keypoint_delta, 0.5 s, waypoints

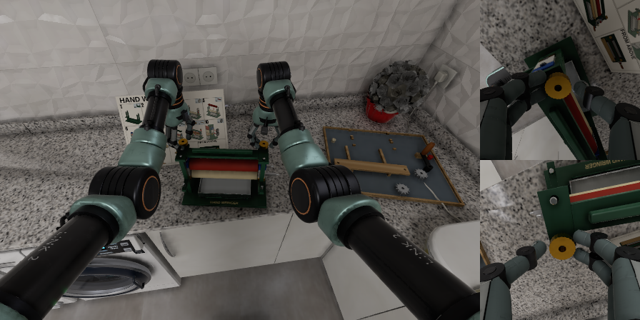R 82 519 525, 0 100 0, -98 0 17, 31, tips 0 -25 145, 12 23 147, -12 23 146. L -189 519 538, 0 100 0, 51 0 86, 32, tips 0 25 145, 12 -24 146, -12 -24 146. Base. Head 0 49. Camera 757, 0 75 66, 100 0 0

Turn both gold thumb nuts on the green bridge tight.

R500500502483500552516501446t500500500i500500500m500500500 L500500501494499507507499491t500500500i500500500m500500500 B500499500 E499500
